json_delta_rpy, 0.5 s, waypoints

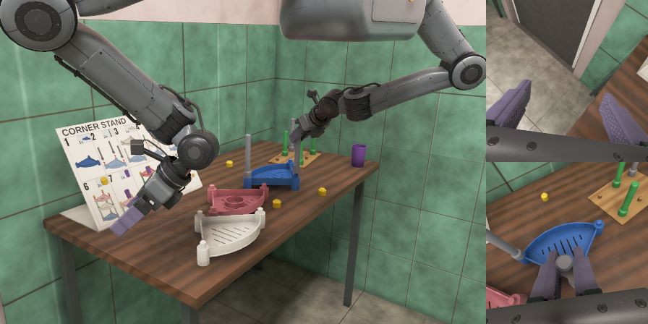R 328 -338 905, 72 -22 -66, -30 -95 0, 20. L 275 364 882, 56 45 -70, 62 -78 0, 94. Base. Camera -386 782 1245, 62 -72 -31, -76 -65 1

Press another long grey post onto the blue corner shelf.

{"right": {"position": {"x": 0.2, "y": -0.2, "z": -19.3}, "rotation": {"roll": 0.1, "pitch": -0.1, "yaw": 0.0}, "grip": 0.00}, "left": {"position": {"x": 0.1, "y": -0.3, "z": 0.0}}, "base": {"forward": 0.1, "left": 0.0, "turn_left": 0.0}}
